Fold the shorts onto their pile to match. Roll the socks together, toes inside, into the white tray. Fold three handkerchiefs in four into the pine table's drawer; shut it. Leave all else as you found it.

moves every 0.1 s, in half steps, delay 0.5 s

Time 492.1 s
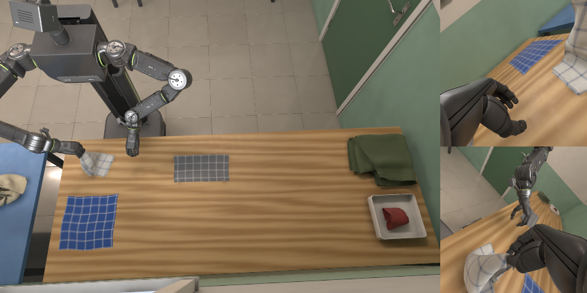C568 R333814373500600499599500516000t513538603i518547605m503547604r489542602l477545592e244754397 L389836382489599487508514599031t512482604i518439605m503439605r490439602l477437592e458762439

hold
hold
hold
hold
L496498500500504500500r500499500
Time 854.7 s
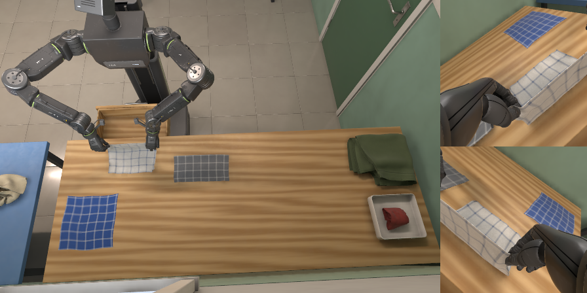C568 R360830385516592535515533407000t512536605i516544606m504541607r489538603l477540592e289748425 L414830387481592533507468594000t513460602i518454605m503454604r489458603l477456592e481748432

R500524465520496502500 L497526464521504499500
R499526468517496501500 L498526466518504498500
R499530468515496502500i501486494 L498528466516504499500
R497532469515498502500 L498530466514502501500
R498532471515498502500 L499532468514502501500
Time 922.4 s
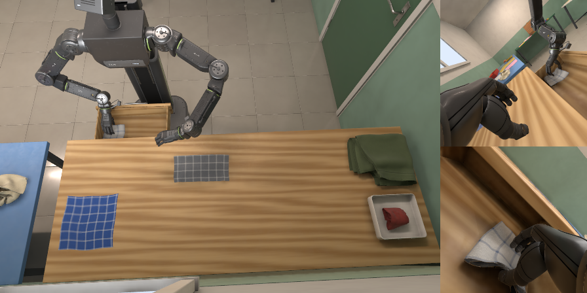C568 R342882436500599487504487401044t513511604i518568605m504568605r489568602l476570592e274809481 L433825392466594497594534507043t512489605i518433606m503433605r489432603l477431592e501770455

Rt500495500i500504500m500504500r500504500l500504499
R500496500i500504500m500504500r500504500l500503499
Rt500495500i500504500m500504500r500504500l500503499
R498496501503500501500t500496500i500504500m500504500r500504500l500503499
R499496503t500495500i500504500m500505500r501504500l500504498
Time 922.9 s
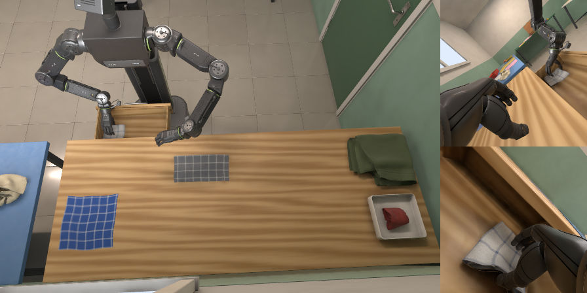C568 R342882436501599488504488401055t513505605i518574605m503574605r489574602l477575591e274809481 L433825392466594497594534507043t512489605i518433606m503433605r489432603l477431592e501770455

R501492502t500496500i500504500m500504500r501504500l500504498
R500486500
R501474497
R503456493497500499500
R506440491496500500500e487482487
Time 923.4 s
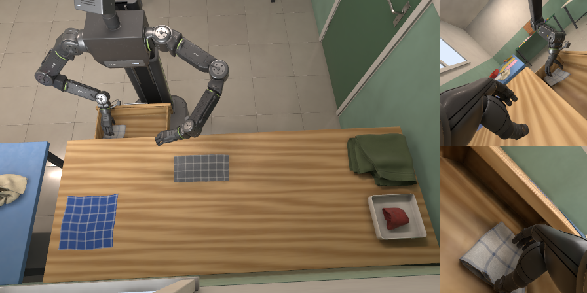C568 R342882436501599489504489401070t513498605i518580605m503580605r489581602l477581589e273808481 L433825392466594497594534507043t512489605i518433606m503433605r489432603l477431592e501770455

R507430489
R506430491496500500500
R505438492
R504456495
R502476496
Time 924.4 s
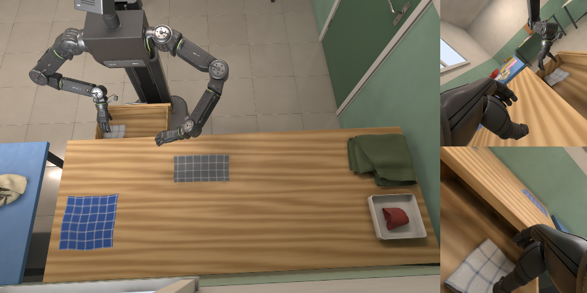C568 R343864433501599487504487401075t513495605i518583605m503583605r490583602l477582589e270804478 L433825392466594497594534507043t512489605i518433606m503433605r489432603l477431592e501770455

R499480491493492500500t500505501i499497501r500496500l500498501 L515504493501494497500i500497500l500497500
R498470485490486499500t500502500i500498500m500498500r500499500 L521506489501492494500t500504500i500496500m500496500r500497500l500497500
R497464480489484497500t500501500i500499500m500499500r500496500l500498501 L526508484501490494500i500498500m500498500
R497462476487482498500t500505501i500497500m500498500 L529508482500490493500t500504500i500497500m500496500r500496500l500497500
R496458474487482498500t500503500i500497500m500495500r500496500l500498501 L532510480500490493500
R496458474487478498500i500496500m500495500 L534510479500490493500t500504500i500496500m500496500r500496500
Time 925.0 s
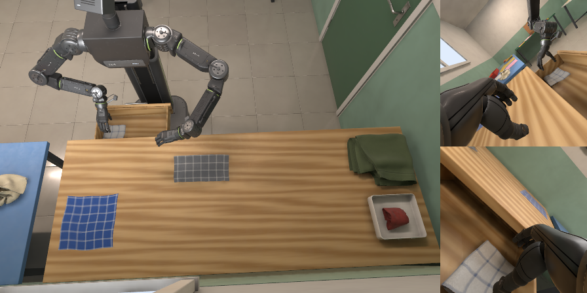C568 R343862432501599485505485401073t513496605i518582605m503582605r490583602l477581589e270803478 L433825391466594497594534508045t512489605i518432606m503432605r489431603l477430592e501770455

R498460473491476496500i500497500m500495500r499497500l500497501 L534512479502488492500l500498499
R497460472492470498500t500501499i500497500l500498501 L536512478501488490500t501504500i500496500m500496500r500496500l500497499
R496460467493464497500t500502500i500496500m500497500r500497500l500497501 L537514477501486490500i500497500l500496499
R495460465496460498500t500503500 L541516475501486490500t500504500i500496500m500496500r500496500l500496499
R495462465496460498500i500499500r500497500l500497500 L543518474501486490500l500497499
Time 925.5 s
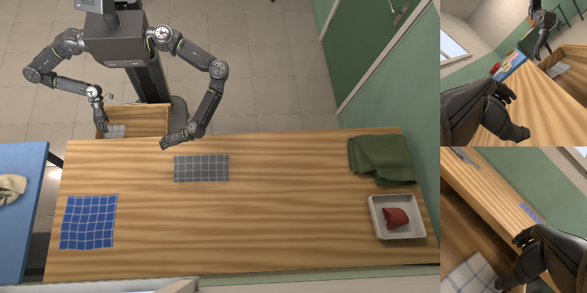C568 R343854426504597477518476405063t513502605i518577606m503577605r490577602l477578590e265796476 L440828387471596496594529515055t512494605i518427606m503427605r489426603l477425592e502770455

R494462464496460498500t500507500i500498500m500498500 L544520473501488490500t500504500i500496500m500496500r500496499l500497499
R494462464496462498500t500503500i500497500m500496500r500497500l500498500 L546520472502488492500t500503500l500497499
R496462463496462498500t500503500m500497500 L544522473502488492500t500504500i500496500m500496500r500496500l500497499
R496466463496464498500t500502500r500498500l500499500 L541522475502488492500t500503500m500497500r500497500l500497499
R496468463498464497500t500508500i500496500m500498500 L539522476502488492500t500503500i500498500m500497500r500497500
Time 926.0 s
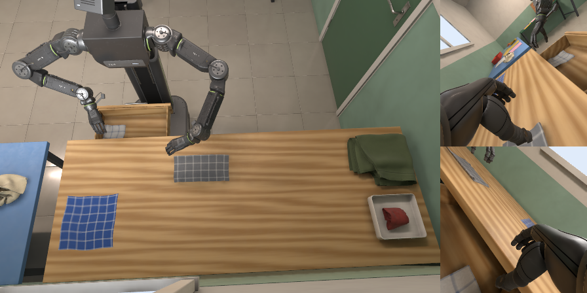C568 R343846420511596475539473412057t513504605i518573606m503574605r490574602l477575592e261787475 L448831382477597495594523524064t513499605i518422606m503422605r489422603l477421590e501770454

R496470463498464497500t500499500i500501500m500499500r500499500l500499500 L537522477502488492500t500503500i500498500m501497500r501497500l500498499e489500486
R497472464498464497500t500503500i500497500m500498500 L537522477502488492500
R498474466498466497500t500505499i500496500m500497500 L536520475502490492500t500502499i500498499m500497500r500498500l500497499
R498476466498470497500t500505500i500496500m500498500r500499500 L535520476503490493500r500499500
R498478466499472498500t500501500i500499500l500499500 L531522478503492493500i500498499r500498500l500498499
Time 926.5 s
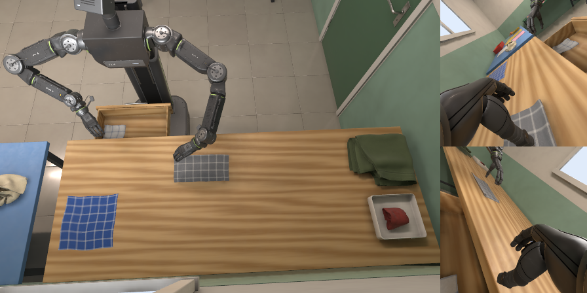C568 R342839412519595477561470427049t513508605i518570606m503570605r490571602l477572592e258777473 L457836376483598495593517533075t512504605i518417606m503417605r489417602l476417588e500771452

R495480465499472498500t500496500i500502500m500501500r500499500 L532522480503490493500t500502500m500498500
R497480464497468499500t500497500i500501500m500499500r500497500l500498500 L529522482502490492500t500500501i500497499m501500500r499500500l500499499
R500478465498462497500t500497500i500502500m500501500r500499500l500499500 L527522483502490492500t500502500i500495498m500498500r500498500l500498499
R501476464498456497500 L524524485502488492500t501500500i500496499m500501500r500501500l500499500
R500474462500452496500 L520526487502488492500t500502499i500494498m500498500r500498500l500498499
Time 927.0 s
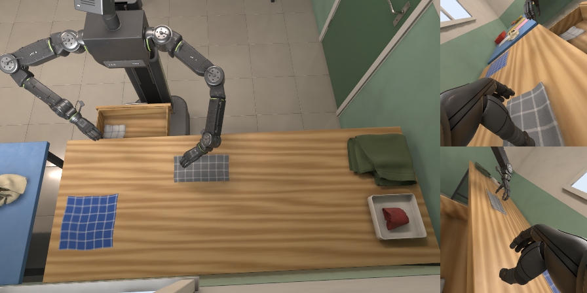C568 R342834405526595482577468445039t513515605i517566606m503567605r490570602l477571592e258770467 L465840371489599496591512540080t512507604i518417606m503413605r490413602l477415588e497772448

R500474458498452497500 L517530489502490492500
R499474456498454497500 L512532493r500498500
R499476456499456498500 L510532496501496494500t500501500
R499482468499466498500m500499500 L506528499
R500488481500478500500e521500466 L503524501
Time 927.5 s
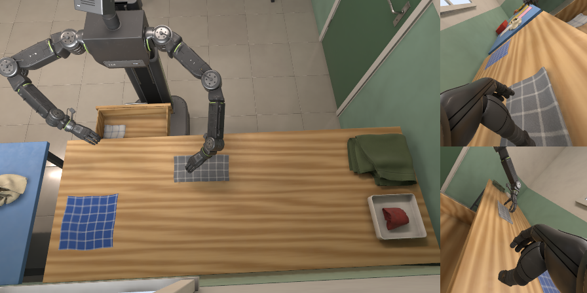C568 R341830397530595489588467467044t513511605i518568606m503568605r490568602l477569592e261769460 L471846367494600498588506547081t513509604i518415606m503412605r489412602l477413586e493775445

R500494496500488500500 L501520502
L499516503
R499500503500496500500 L499514503
R501500502500496500500 L499512503
hold
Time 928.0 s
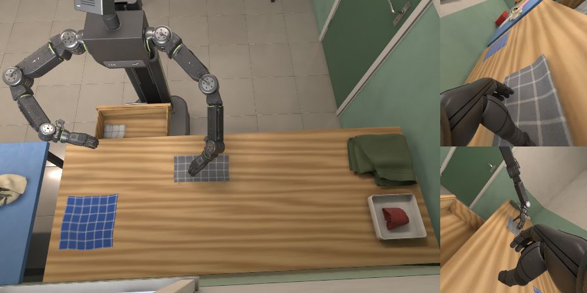C568 R342826388535594498594465496045t513511605i518568606m503568605r489568602l477569592e267773449 L474853365498600499586502551081t512511603i518412605m504411605r489410602l477412586e490778442

hold
hold
hold
hold
Lt500499500
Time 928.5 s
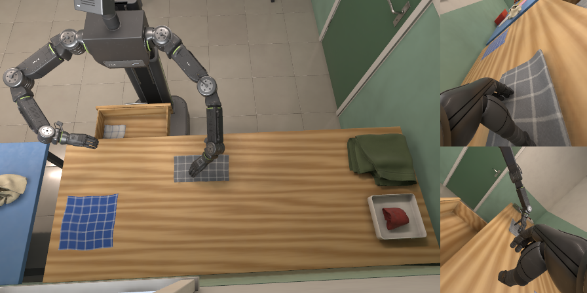C568 R342825388535594500594465500044t513511605i518568606m503568605r489568602l477569592e269773447 L474856365498600499586502551081t513511603i518412605m504411605r489410602l477412586e488781441

L499502503m499499500e496514500
L498504504500494500500e502514511
L493502504500488500500e508510514
L490502506500484500500
L487502506500480500500t501498501
L487502506501478502500
L485502507501476502500t502498501
L485502507501474502500
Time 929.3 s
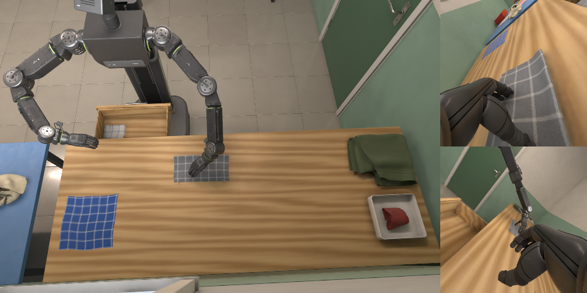C568 R342825388535594500594465500044t513511605i518568606m503568605r489568602l477569592e269773447 L474856365498600499585502552081t512512603i518412605m503410605r489410602l477412586e489782443

L484502508500474500500t502497501
L484502508500472500500t503497501
L482502509500470500500m501501501
L482502509500470500500
L481502507501470502500
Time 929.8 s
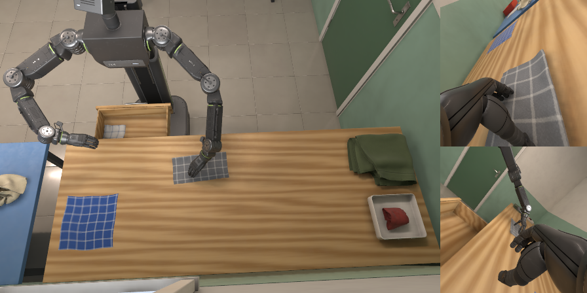C568 R342825388535594500594465500044t513511605i518568606m503568605r489568602l477569592e269773447 L472856366498600499578502563081t511512603i518412605m503410605r489410602l477412586e492781446

L481502507501468502500
L481502507500468500500e498462482
L482502509500468500500
L482502509500470500500e493456481
L481502512501472502500t502498500m500500499e494476487
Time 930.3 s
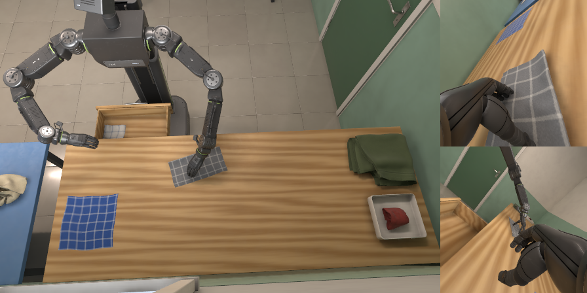C568 R342825388535594500594465500044t513511605i518568606m503568605r489568602l477569592e269773446 L468856367499600498562502579081t513510603i518412605m503410606r489410602l477412586e496776449

L480502510501474502500m500500499
L480502510501474502500
L482502509500474500500t501498500
L484502508500472500500t501498500
L484502508498472501500
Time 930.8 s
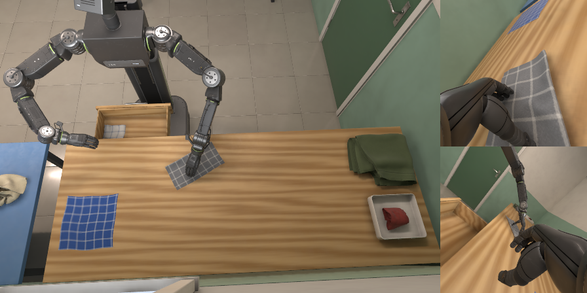C568 R342825388535594500594465500044t513511605i518568606m503568605r489568602l477569592e269773447 L465856368500600498542502591081t513510603i518412605m504411606r489410602l477412586e496768446

L484502508498472501500m500500501
L484502508498472501500m500501501
L484502508500472500500
L482502509500470500500
L482502509500470500500
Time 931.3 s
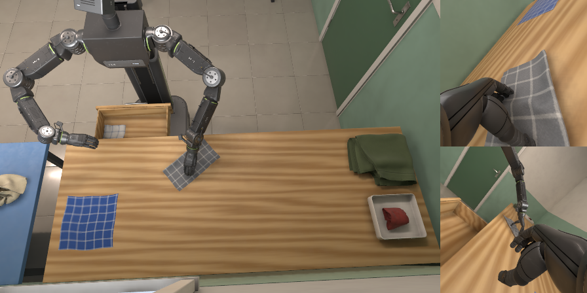C568 R342825388535594500594465500044t513511605i518568606m503568605r489568602l477569592e269773447 L461856369500600499524501597081t513508603i518412605m503410604r489410602l477412586e496772448

L482502509500468500500m500503501
L483502511500468500500
L483502511500470500500t502499501e488510488
L484502512500472500500m501504501
L482502513500474500500t502499500
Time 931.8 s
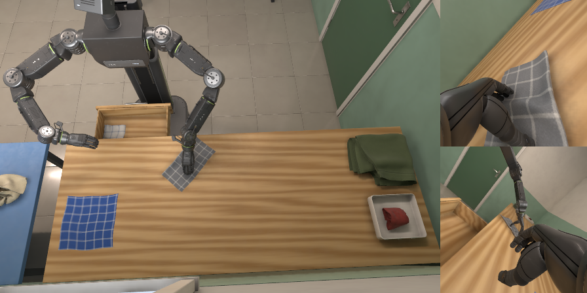C568 R342825388535594500594465500044t513511605i518568606m503568605r489568602l477569592e269773447 L458856370500600498506502600081t513507603i518412605m503409605r489410602l477412586e496775449

L483502515500474500500
L484502517500474500500
L485502518500472500500t501500500
L484502519500470500500m499503500
L485502521500468500500
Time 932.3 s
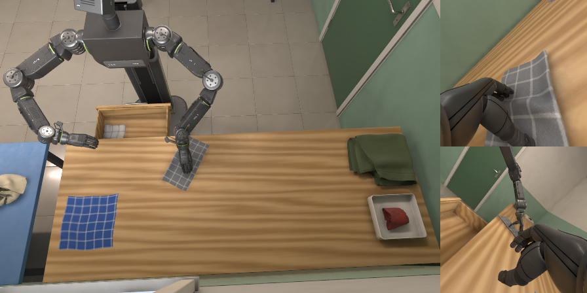C568 R342825388535594500594465500044t513511605i518568606m503568605r489568602l477569592e269773447 L454856371500600498484502599081t513507603i518412605m503410605r489410602l477412586e494778448

L486502523500470500500m499502500e483504484
L490502525500476500500t500501500e487500487
L491502527500482500500t500501500
L492502529500488500500t499500500
L494502525500492500500m500500501
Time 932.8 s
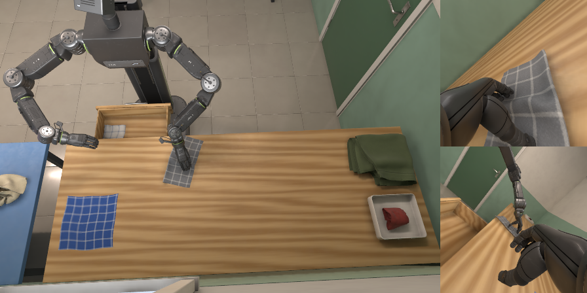C568 R342825388535594500594465500044t513511605i518568606m503568605r489568602l477569592e269773447 L451856374501600498463502593081t514506603i518412605m504411605r489410602l477412586e492781446

L497502518m500499500
L499502510
hold
hold
hold
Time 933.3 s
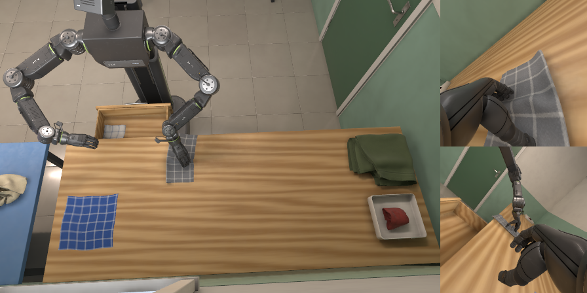C568 R342825388535594500594465500044t513511605i518568606m503568605r489568602l477569592e269773447 L449856379501600498450502587081t514506603i518412605m503412605r489410602l477412586e491781445

hold
hold
hold
hold
hold
Lm500501500
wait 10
Lm500501501
hold
Lt499500500
hold
hold
Lm500501500
hold
hold
hold
hold
hold
hold
hold
Lm500501500
hold
hold
hold
hold
hold
hold
hold
hold
hold
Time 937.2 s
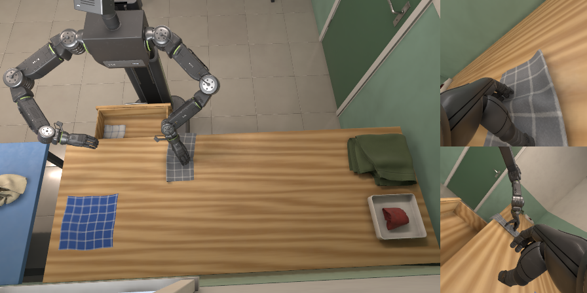C568 R342825388535594500594465500044t513511605i518568606m503568605r489568602l477569592e269773447 L448856381501600498448502586081t513506603i518412605m503411604r489410602l477412586e491782445

hold
hold
hold
hold
hold
hold
hold
hold
hold
hold
hold
hold
hold
Lt500501500m500500499
hold
hold
Lm500500501
Lm500500501
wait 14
Lm500499500
hold
hold
hold
hold
hold
hold
hold
Lm500501500
hold
hold
hold
hold
hold
hold
hold
L499500503496500498500
L499498503492500495500
L499494506488502491500
L499494506485502491500
L499494506482502490500
L497494507483502492500
L497494511483504492500
L497494514486506492500
L498496515487506494500
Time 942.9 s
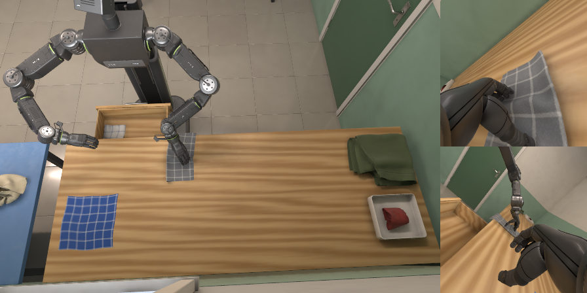C568 R342825388535594500594465500044t513511605i518568606m503568605r489568602l477569592e269773447 L448855381504600494449507586081t513506603i518412605m503411605r489410602l477412586e491782445

L498498513490504495500
L499498510
hold
hold
L499502503499500498500
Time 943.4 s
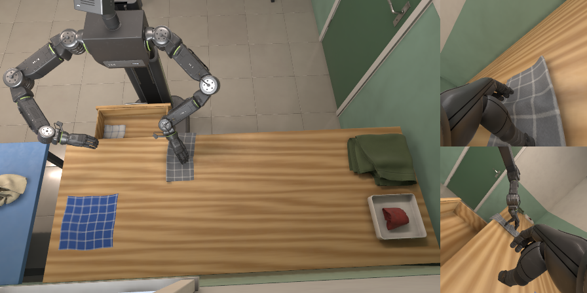C568 R342825388535594500594465500044t513511605i518568606m503568605r489568602l477569592e269773447 L447854382509598483452520586081t513506603i518412605m503411605r489410602l477412586e491784446

hold
hold
hold
hold
hold
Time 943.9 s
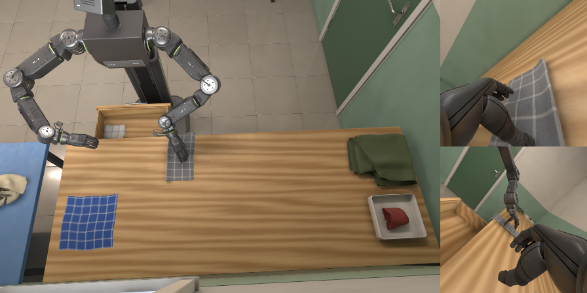C568 R342825388535594500594465500044t513511605i518568606m503568605r489568602l477569592e269773447 L447853383511597479454523585081t514506603i518412605m503411605r489410602l477412586e491784447

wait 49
Lt500501499
hold
hold
hold
hold
hold
hold
hold
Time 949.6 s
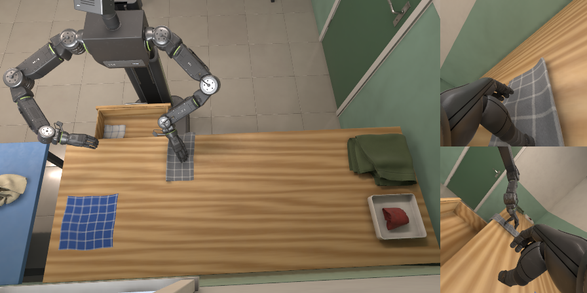C568 R342825388535594500594465500044t513511605i518568606m503568605r489568602l477569592e269773447 L447853383511597479454524585081t513506603i518412605m503411605r489410602l477412586e491784447

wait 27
L502492503500506500500t500500501i499500500m500501500r500501500l500501500
L501482506500512500500t500498501i500501501m500502500r500503500l500502501
L502474508501518502500t500499501r500502500l500501501
R499498503 L502470511501520502500t499499502i500502501m500503500r500503500l500503502
L502470522498528501500t499501501l500502501e532468525
L503472538497536499500t499499501i500503500m500504500r500504500l500503502
L505474558494542499500t500499500i500503500
L506478574494542499500t500497500i500500499l500501501
L506480586494540499500i500499499m500503500r500503500
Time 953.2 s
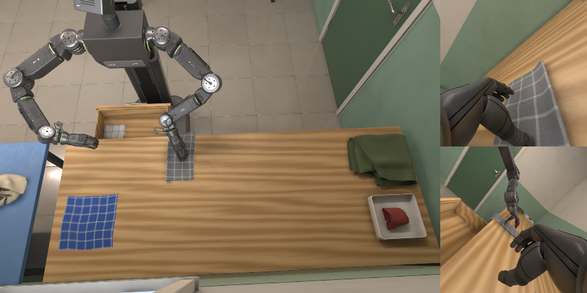C568 R342825388535594500594465500044t513511605i518568606m503568605r489568602l477569592e269773447 L447851384510597479460523589079t513505604i518413605m503412605r489412602l477413586e493782448

L506486590496536500500t500497500i500498499m500504500r500504500l500502501
L506494593489530502500i500498499r500503500
L504502594484524501500t500498500i500497498m500503500r500503500l500501500
L503508599479518501500
L502514602478514502500t500499500i500493498r500502500l500501501
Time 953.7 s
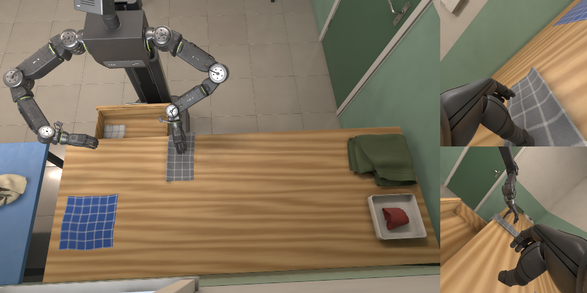C568 R341825388535594500594465500044t513511605i518568606m503568605r489568602l477569592e269773447 L448845395504596474487526596072t513503605i517419607m503417605r489417602l477418589e504775461

L503518599476512503500t500493501i500496499m500502500
L503522592474512504500t500498500i501497498m500502500r500502500l500502501e506504536
L501526574473512502500i501505499
L501530551472510503500t500500499i500496499r500501500l500500501
L498538520473506502500t500493500i500499499m500502500r500499500
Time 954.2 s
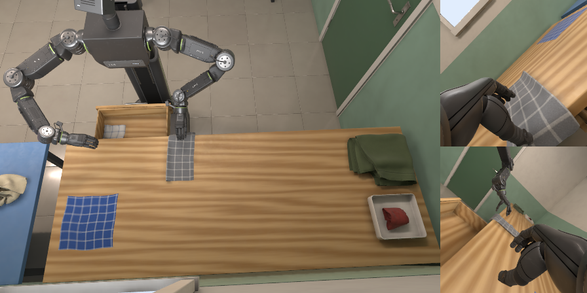C568 R341825388535594500594465500044t513511605i518568606m503568605r489568602l477569592e269773447 L448844413499593464503536593067t513500605i517421607m503421605r490421602l477420590e509774475

L498546492476500503500t500502500i500497499m500498500r500498500l500498499e479556478
L498548473479494504500i500502499m500498500e476562477
L497544469482492502500i500502499e475560482
L497528476487494501500i500502500e481542488
hold
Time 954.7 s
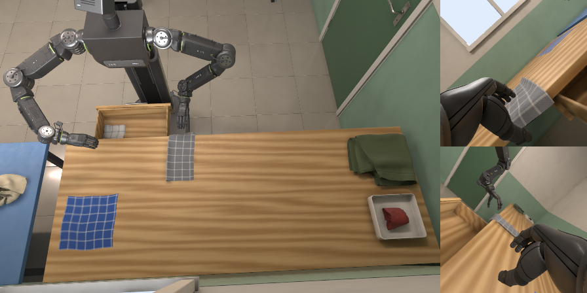C568 R341825388535594500594465500044t513511605i518568606m503568605r489568602l477569592e269773446 L448849428494585447510553584064t513497605i518419606m503423605r490423602l477421590e510775483

Li500501500
hold
hold
hold
L501500502
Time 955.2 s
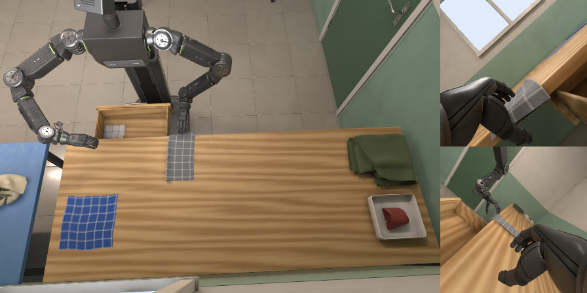C568 R341825388535594500594465500044t513511605i518568606m503568605r489568602l477569592e269773446 L448858423494577436507564576066t513499605i518421605m503422605r490421602l477422591e506787478

hold
L504500502
hold
L501500502
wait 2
L501502497491498501500
L502506492482496502500e489528505
L503512486473494502500
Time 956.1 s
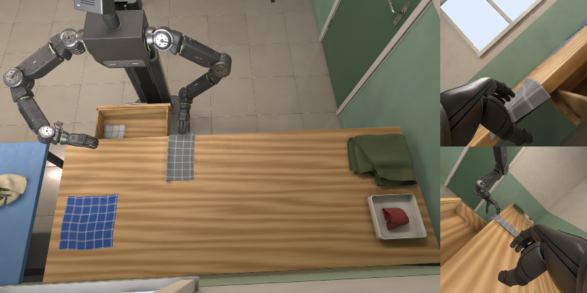C568 R341825388535594500594465500044t513511605i518568606m503568605r489568602l477569592e269773446 L448858422495576436506565576065t513499605i518422605m503421605r490421602l477422591e506788478

L502514485471494502500e476552510
L503510482469494503500e474552511
L502508480472494501500e477546512
L501502476477494500500e479536504
L502500473482496502500e483526499
L502498473485496502500e485522498
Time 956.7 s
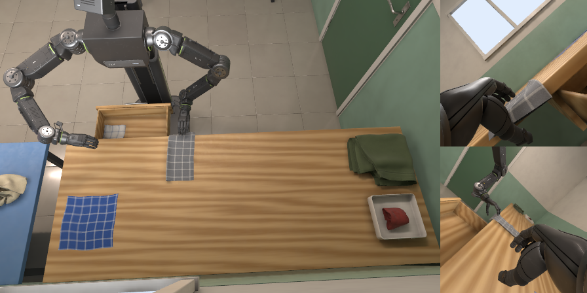C568 R341825388535594500594465500044t513511605i518568606m503568605r489568602l477569592e269773446 L449859420496569428504572569065t513499605i518422605m503421605r490421602l477422591e504791479

L501496476487498501500e487520501
L499494484490498499500e491514505
L499490491493498500500e496508509
L501486497e500502512
L500484500t500501500r500501500l499498499e503498512
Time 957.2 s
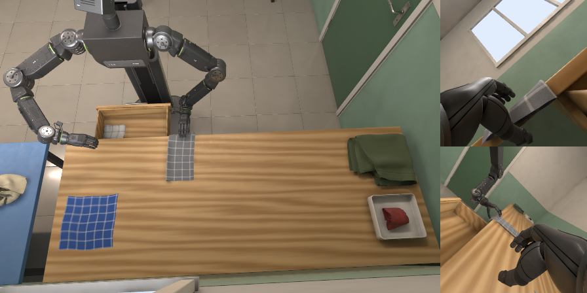C568 R341825388535594500594465500044t513511605i518568606m503568605r489568602l477569592e269773447 L449860415498555417501583555065t513499605i518422605m503421605r490421602l477422591e499800480

L500482504t500496500i500503500m500502500e506494513
L500484507t500499500i500501500m500501500l499499500e507496515
L500486512t500498500i500502500m500501500r500505500l500502501e508496516
L501488513t500493500i500505500m500503500r500507500l500504501e506496517
L501486513t500499500i500501500m500501500r500503500l500501500e505494516
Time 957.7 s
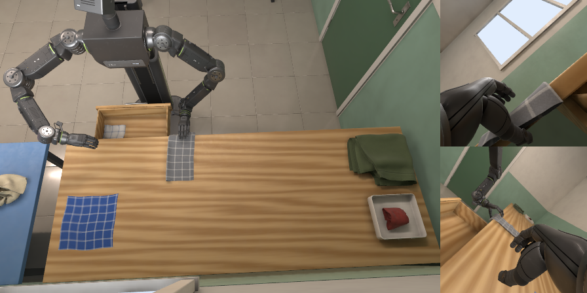C568 R341825388535594500594465500044t513511605i518568606m503568605r489568602l477569592e269773447 L449858411499550413500587550066t513500605i518422605m503421605r490421602l477422591e498802482

L500484512t500494500i500504500m500503500r500504500l500503500e505494516
L501484509t500502500i500499500m500501500r500497500l500497499e505496516
L500486507i500501500m500501500r500499500l500499500e504496514
L500488504t500502500i500499500m500501500r500498500l500498500e503498512
L499488503e502498511
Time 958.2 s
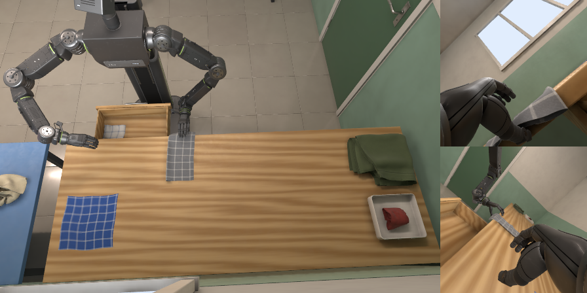C568 R341825388535594500594465500044t513511605i518568606m503568605r489568602l477569592e269773447 L449855413499550414500586550058t513495605i517426605m503424605r490427602l477426592e499802485

hold
hold
hold
hold
L501498497506500499500t500501500r500503500l500503500
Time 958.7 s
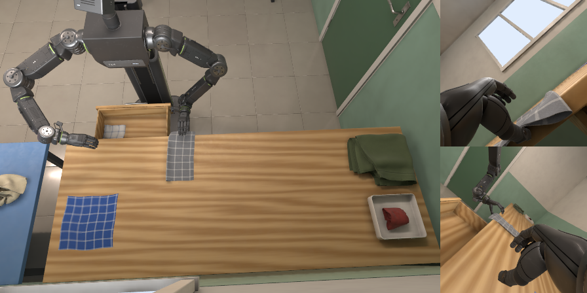C568 R341825388535594500594465500044t513511605i518568606m503568605r489568602l477569592e269773446 L449852414499550414500586550057t513495605i517426605m503425605r490426602l477424591e500800488

L500498493512500500500t500496500i500503500m500502500r500506500l500506500
L501498490519500500500t500500499i500502500r500502500l500502500e509486504
L499498491522500501500t500497500i500505500m500505500r500504500l500502500
L500498496521502499500t500497500i500505500m500505500r500502500l500501500
L499498498516502499500t500495500i500505500m500505500r500505500l500505500
L500498500513500499500i500505500m500505500
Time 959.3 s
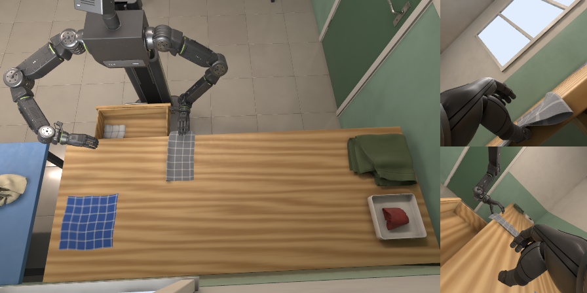C568 R341825388535594500594465500044t513511605i518568606m503568605r489568602l477569592e269773446 L449852414499552414501586552057t513496605i517426605m504426605r490427602l477426592e501800489

L500500500512500500500t500496500i500505500m500505500r500505500l500505500
L500500500512500500500t500496500i500504500m500505500
L501500502510500501500t500496500i500505500m500505500r500505500l500505500
L501500502507500500500t500496500m500504500l500503500
L501500502506500499500t500496500i500505500m500505500r500505500l500505500
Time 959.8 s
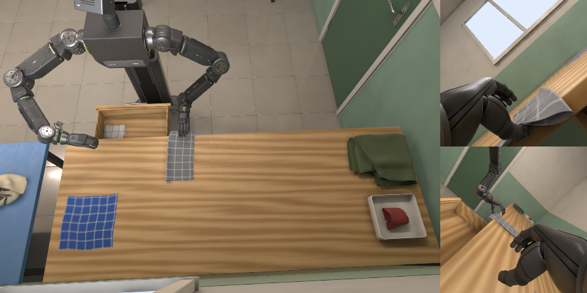C568 R341825388535594500594465500044t513511605i518568606m503568605r489568602l477569592e269773446 L449852413499563422501578563046t513491605i517432605m504432605r490433602l477432592e503797489

L501502502504500500500t500495500l500503500
L499504503504500500500t500495500i500505500m500505500r500505500l500505500
L500504504t500495500l500503500
L500504507t500495500i500505500m500505500r500505500l500505500
L500504507503500501500t500495500r500503500l500503500
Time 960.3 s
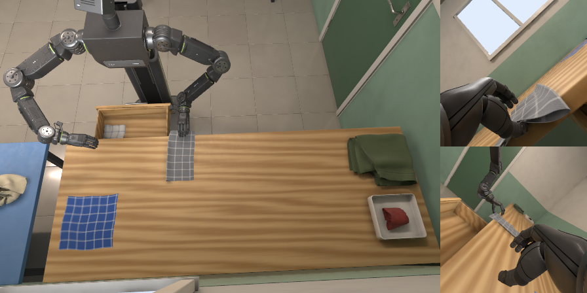C568 R341825388535594500594465500044t513511605i518568606m503568605r489568602l477569592e269773446 L449852413499569427501573569033t513485605i517439605m504439605r490439602l477438592e504795489

L500504507t500495500i500505500m500505500r500504500l500505500
L501504506t500495500m500503500r500503500l500503500
L501504506502500499500t500495500i500505500m500504500r500505500l500505500
L501504506t500495500l500503500
L500502507t500496499r500507500l500506500
